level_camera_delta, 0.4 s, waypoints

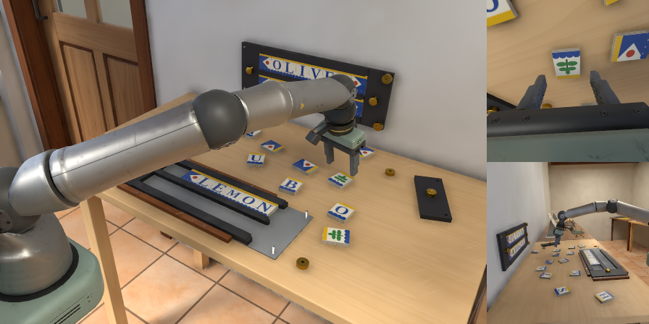R 253 595 936, 18 97 17, -66 -1 76, 65. Base. Camera 1512, 0 53 85, 100 0 0

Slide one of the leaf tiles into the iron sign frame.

R502511501500502499500 B500500500
